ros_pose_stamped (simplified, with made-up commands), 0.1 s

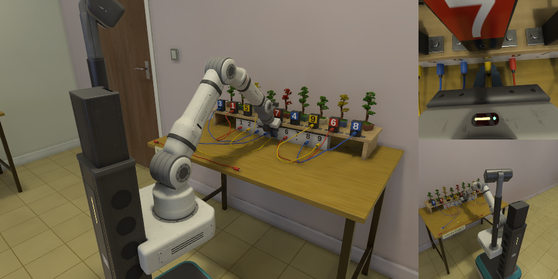R 763 134 34, 55 10 -83, 18 -98 0, 13. Base. Camera -370 -766 568, 57 74 -36, 78 -63 -4
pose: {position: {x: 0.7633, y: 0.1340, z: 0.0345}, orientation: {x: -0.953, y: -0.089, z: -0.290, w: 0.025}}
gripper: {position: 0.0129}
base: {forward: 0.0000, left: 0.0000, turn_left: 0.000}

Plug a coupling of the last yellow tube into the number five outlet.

pose: {position: {x: 0.7781, y: 0.1373, z: 0.0341}, orientation: {x: -0.947, y: -0.088, z: -0.309, w: 0.027}}
gripper: {position: 0.0003}
base: {forward: 0.0002, left: 0.0000, turn_left: 0.000}
